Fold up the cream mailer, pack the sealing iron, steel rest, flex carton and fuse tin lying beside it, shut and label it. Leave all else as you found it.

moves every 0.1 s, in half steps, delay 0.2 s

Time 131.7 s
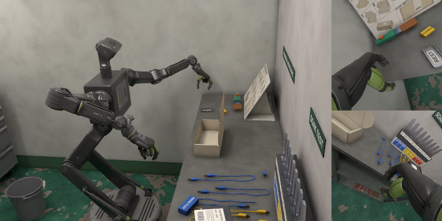C524 R460709600507600499597493478030t515524624i524569626m507569625r490540566l478539560e367627602 L550715844485599499401485493064t515493624i523414626m506414625r490460567l478461559e464687835

B534547454
B533547454
B530543457
B526536463
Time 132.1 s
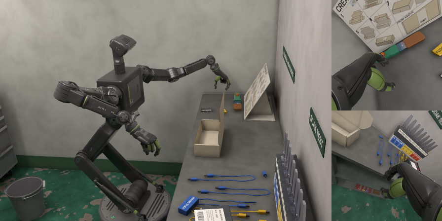C524 R462709609506600498594493466030t515524624i524569626m507569625r490540566l478539560e369628621 L582716840485599501401485506064t515493624i523414626m506414625r490460567l478461559e494687840

B519527473
B511516485
hold
hold
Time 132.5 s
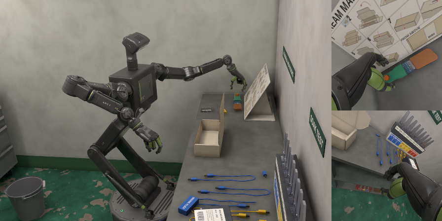C524 R465709616506600497589493455030t515524624i524569626m507569625r490540566l478539560e373627638 L612717830484599503403484517064t515493624i523414626m506414625r490460567l478461559e522687841

hold
hold
hold
hold
